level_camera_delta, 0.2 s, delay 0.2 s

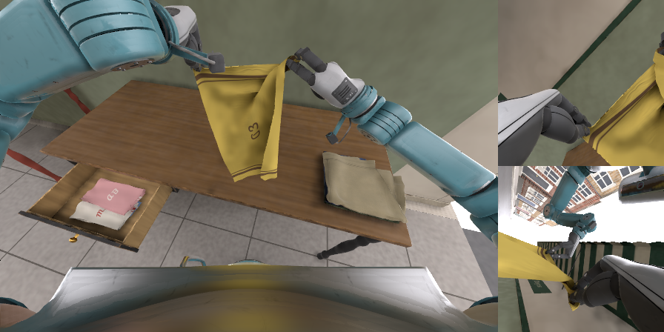R 97 161 379, -56 -8 83, -60 -64 -47, 0, tips 18 42 125, 22 53 126, 3 44 122. L -109 163 377, 0 87 50, 0 50 -87, 0, tips 15 -44 124, 22 -50 126, 4 -46 125. Base. Head 0 55. Camera 1442, 0 82 58, 100 0 0

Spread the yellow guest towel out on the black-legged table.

R500501502500500500500t503540477i495469484m502494496 L499501502500500500500t506465480i496527485m501512493 B482492500
